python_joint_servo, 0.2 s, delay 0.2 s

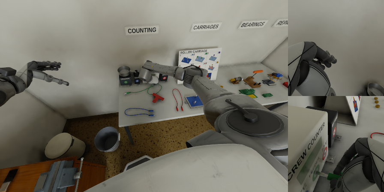R joints 55 43 -61 67 -146 87 -27, 733 -351 36, 48 0 -88, -26 -96 -14, 2, tips 18 38 122, 19 62 124, 7 48 68, -11 46 60. L joints 29 55 -2 120 -125 61 -111, 617 199 387, 36 -69 -63, -93 -27 -24, 104, tips 9 10 133, 25 -112 135, 7 -113 135, -11 -113 131. Torso joints 783. Base. Camera 127 -27 676, 58 -23 -78, -37 -93 0
right.servo_j([0.967, 0.746, -1.070, 1.163, -2.551, 1.523, -0.465])
right.gripper.move(0.002)
right.move_thumb(0.018, 0.038, 0.122)
right.move_index(0.019, 0.062, 0.124)
right.move_middle(0.007, 0.048, 0.068)
right.move_ring(-0.011, 0.046, 0.060)
left.servo_j([0.500, 0.953, -0.042, 2.099, -2.181, 1.066, -1.938])
left.gripper.move(0.104)
left.move_thumb(0.009, 0.010, 0.133)
left.move_index(0.025, -0.112, 0.135)
left.move_middle(0.007, -0.113, 0.135)
left.move_ring(-0.011, -0.113, 0.131)
torso.move(0.783)
base.move(0.000, 0.000, 0.000)

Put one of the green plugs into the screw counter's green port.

right.servo_j([0.975, 0.736, -1.068, 1.131, -2.551, 1.510, -0.481])
right.gripper.move(0.000)
right.move_thumb(0.019, 0.050, 0.117)
right.move_index(0.021, 0.050, 0.117)
right.move_middle(0.007, 0.048, 0.069)
right.move_ring(-0.011, 0.045, 0.061)
left.servo_j([0.501, 0.953, -0.042, 2.098, -2.180, 1.066, -1.939])
